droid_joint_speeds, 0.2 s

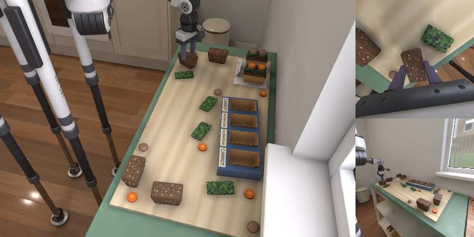R joints -97 97 101 128 91 77 11, 550 215 868, 0 0 -100, -66 -75 0, 45. Torso joints 654. Base. Camera 547 -847 1545, -3 70 -71, 100 4 0

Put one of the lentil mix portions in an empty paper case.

[0.10, 0.18, -0.38, 0.03, -0.38, 0.19, -0.33, 0.60, -0.007, 0.000, 0.000, 0.00]
